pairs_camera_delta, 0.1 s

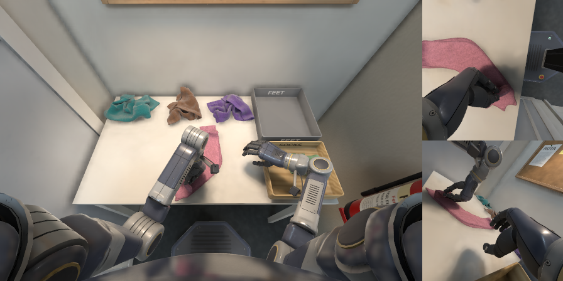R 159 72 692, -50 19 85, -71 -66 -27, 45, tips 15 16 124, 21 77 125, 4 77 125, -12 77 121, -28 79 109. L -92 163 687, -54 77 33, -52 0 -86, 0, tips 16 -38 125, 22 -51 126, 4 -49 126, -13 -47 122, -28 -49 110. Base. Head 0 58. Camera 1508, 0 -53 -85

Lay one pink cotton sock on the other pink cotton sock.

R: position x=+0 y=+0 z=+0 grip=+1 thumb thumb_x=+0 thumb_y=+0 thumb_z=+0 index index_x=-1 index_y=+0 index_z=+1 middle middle_x=+0 middle_y=+0 middle_z=+0 ring ring_x=+0 ring_y=+0 ring_z=+0 little little_x=+0 little_y=+0 little_z=+0 | L: position x=+7 y=-5 z=+2 rotation rx=-0.4 ry=-0.2 rz=+0.0 thumb thumb_x=+0 thumb_y=-16 thumb_z=-5 index index_x=-2 index_y=+10 index_z=-4 middle middle_x=+0 middle_y=+6 middle_z=-3 ring ring_x=+0 ring_y=+0 ring_z=+0 little little_x=+0 little_y=-1 little_z=+0 | base forward=+0 left=+0 turn_left=+0.0
